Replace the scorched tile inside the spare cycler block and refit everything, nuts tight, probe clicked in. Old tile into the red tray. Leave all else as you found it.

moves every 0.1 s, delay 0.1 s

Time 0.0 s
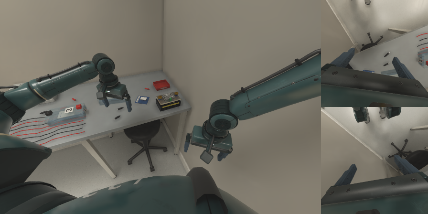C545 R539612299500600500404500527110e580499278 L451605351500600499404500528110e393558303 E516544

hold
B500501498
B501505493
B503510487
B505515480
B506519474
B507523468
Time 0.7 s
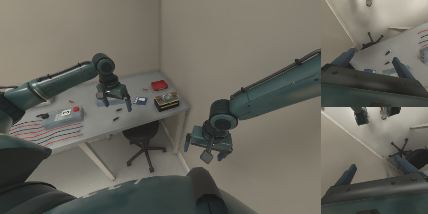C545 R539612299500600500404500527110e580499278 L450605351500600499404500528110e393558303 E516544

B508527462
B510531457
B511533455
B511534452
B512536450
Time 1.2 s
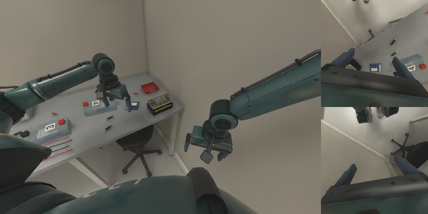C545 R539612299500600500404500527110e580499278 L451605351500600499404500528110e393558303 E516544

B512537448
B512537448
B512537448
B512536449
B511534452
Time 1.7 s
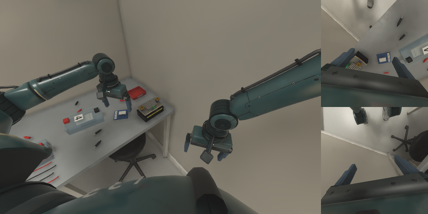C545 R539612299500600500404500527110e580499278 L450605351500600499404500528110e393558303 E516544

B510532456
B510529460
B509525464
B507522469
B505518475
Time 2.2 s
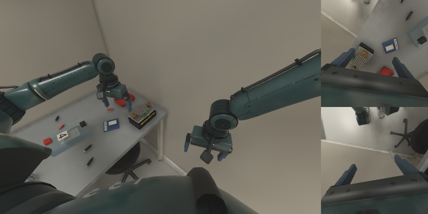C545 R539612299500600500404500527110e581499278 L451605351500600499404500528110e393558303 E516544

B504513482
B502508488
B501504495
hold
hold
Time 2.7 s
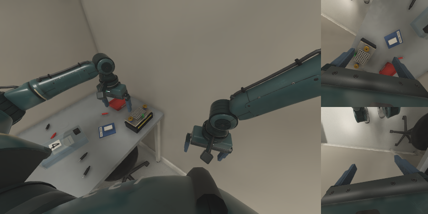C546 R539612299500600500404500527110e580499278 L450605351500600499404500528110e393558303 E516544

hold
hold
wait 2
R500499500e502502497 L500499500e500504501
Re504504495 Le500507501
Re506506493 Le500508502
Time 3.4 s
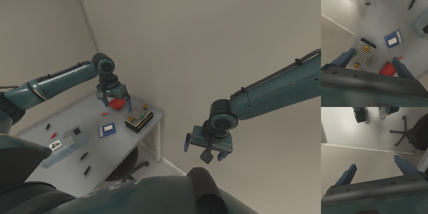C545 R539611299500600500404500527110e581498278 L450604351500600499404500528110e393558303 E516544

Re506507492 Le501509502
Re506508491 Le501511502
Re507509490 Le501512503
Re507511489 Le502514503
Re508512489 Le502515503
